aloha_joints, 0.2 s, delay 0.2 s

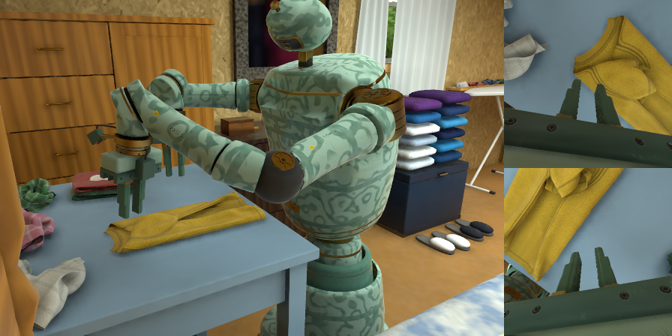R joints 105 33 -80 114 127 -110 63, 477 -78 915, 6 15 -99, 81 -59 -4, 22. L joints 89 14 -54 77 115 -138 42, 626 88 907, 12 -8 -99, -87 -48 -7, 22. Torso joints 192. Base. Camera 754 806 1204, -47 -83 -30, -87 50 -1
[1.556, 0.250, -0.939, 1.346, 2.007, -2.412, 0.737, 0.20, 1.840, 0.570, -1.397, 1.985, 2.222, -1.911, 1.095, 0.20, 0.192, 0.000, 0.000, 0.000]

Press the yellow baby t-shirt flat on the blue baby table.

[1.496, 0.220, -0.791, 1.266, 1.948, -2.435, 0.376, 0.20, 1.731, 0.530, -1.277, 1.761, 2.165, -1.972, 0.670, 0.23, 0.192, 0.000, 0.000, 0.000]
